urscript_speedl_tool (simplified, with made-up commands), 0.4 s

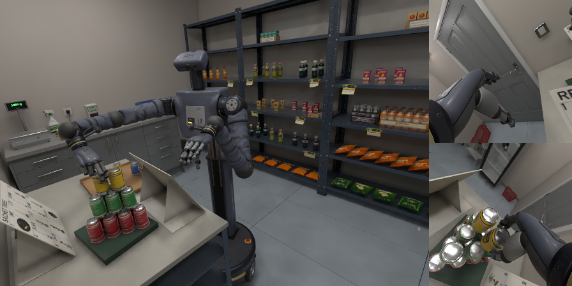R -508 411 829, 0 100 0, 80 0 -60, 55, tips 15 12 125, 24 81 125, 6 81 125, -10 42 56, -22 41 51. L -124 367 792, -26 82 -51, 37 57 73, 96, tips 15 12 123, 21 -106 124, 4 -106 125, -13 -107 122, -28 -104 102. Base. Camera 694, -3 34 94, 100 9 0

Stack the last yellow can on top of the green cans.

right: speedl(in_tool([0.001, -0.001, -0.019, 0.00, 0.00, 0.00]), a=5)
right: rq_move(90)
right: set_thumb([0.000, -0.001, 0.000])
right: set_index([0.000, 0.002, 0.000])
right: set_middle([0.000, 0.002, 0.000])
right: set_ring([0.000, -0.002, 0.015])
right: set_little([0.001, -0.005, 0.015])
left: speedl(in_tool([0.000, 0.000, 0.000, 0.00, 0.00, 0.00]), a=5)
left: rq_move(0)
left: set_thumb([0.000, 0.000, 0.000])
left: set_index([0.000, 0.000, 0.000])
left: set_middle([0.000, 0.000, 0.000])
left: set_ring([0.000, 0.000, 0.000])
left: set_little([0.000, 0.000, 0.000])
set_base([0.000, 0.000, 0.000])
